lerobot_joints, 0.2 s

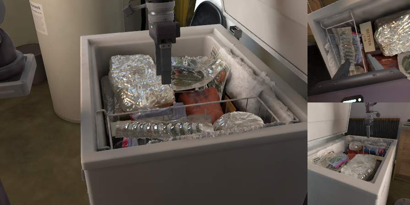R joints -44 52 -51 115 -130 -39 143, 498 59 893, 0 -16 -99, 0 99 -16, 64. Camera 335 -671 1292, 15 82 -55, 98 -19 -2
{"j1.pos": -43.6, "j2.pos": 52.3, "j3.pos": -51.3, "j4.pos": 114.7, "j5.pos": -129.9, "j6.pos": -39.1, "j7.pos": 142.9, "grip.pos": 58}

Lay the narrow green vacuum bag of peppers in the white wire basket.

{"j1.pos": -50.5, "j2.pos": 53.5, "j3.pos": -54.3, "j4.pos": 110.2, "j5.pos": -131.7, "j6.pos": -45.0, "j7.pos": 151.3, "grip.pos": 58}
